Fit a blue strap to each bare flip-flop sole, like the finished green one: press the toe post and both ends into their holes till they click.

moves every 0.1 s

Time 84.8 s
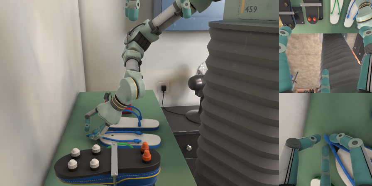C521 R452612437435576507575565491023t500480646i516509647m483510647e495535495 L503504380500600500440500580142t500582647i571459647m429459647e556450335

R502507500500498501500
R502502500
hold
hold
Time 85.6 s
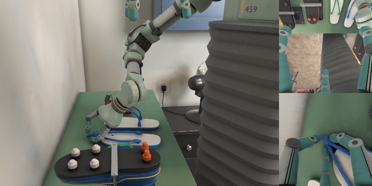C521 R452614437434575507574567491023t500480646i517509647m483510647e495536495 L502504380500600500440500580142t500582647i571459647m429459647e556450335

R506502503501502503500
R505501502
hold
hold
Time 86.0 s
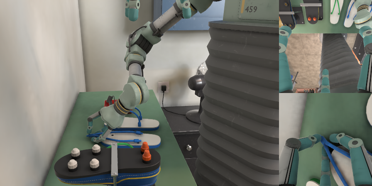C521 R453615438432573508573568491023t500480646i517509647m483510647e497538495 L503504380500600500440500580142t500582647i571459647m429459647e556450335

Rt500504500i496498500m504498500
Rt500505500m505497500
Rt500505500i495498500
Rt500505500i495497500m505497500
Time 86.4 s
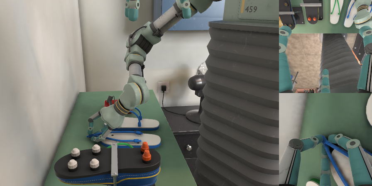C521 R453615438432573508573568491015t500485647i513507647m487508647e497538494 L502504380500600500440500580142t500582647i571459647m429459647e556450335

Rt500503500i495497500m505497500
Rt500499500i494497499m506497499
Ri493497499m502499499
Ri494498498
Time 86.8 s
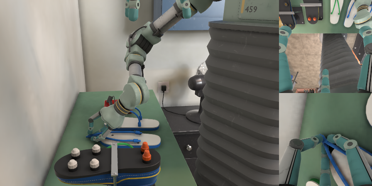C521 R453615438432573508573568491013t500484647i511506648m486506649e497538494 L503504380500600500440500580142t500582647i571459647m429459647e556450335

Rt500508497i490495494m512494494
Rt500512495i486493491m518492491
Rm517492491
R501497500t500511495i485493492m518491490
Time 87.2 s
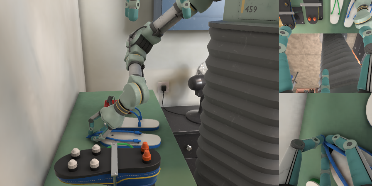C521 R453615438432573508573568491009t500487646i510504646m488506648e497538494 L503504380500600500440500580142t500582647i571459647m429459647e556450335

R502496500t500513494i483492490m520489488
R502494500t500514493i482492489m521489487
R501493500
R501494500
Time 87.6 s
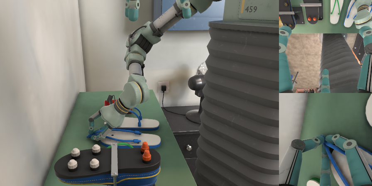C521 R453613438432573508573568491008t500488646i510503646m489507648e497538495 L503504380500600500440500580142t500582647i571459647m429459647e556450335

hold
hold
hold
hold
